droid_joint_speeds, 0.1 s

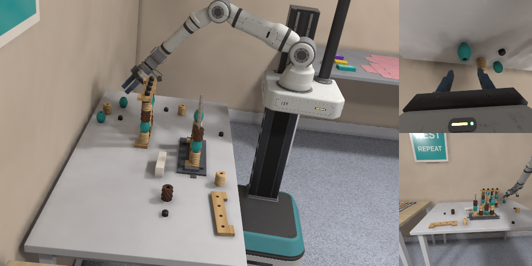R joints 100 69 72 -99 -24 71, 18 -775 98, 31 -60 -74, 89 46 0, 57. Torso joints 602. Base. Camera 1951 -324 916, -89 -3 -46, -10 99 12

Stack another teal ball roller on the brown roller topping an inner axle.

[-0.02, 0.30, -0.23, 0.18, 0.02, -0.18, 0.48, 0.000, 0.000, 0.000, 0.00]
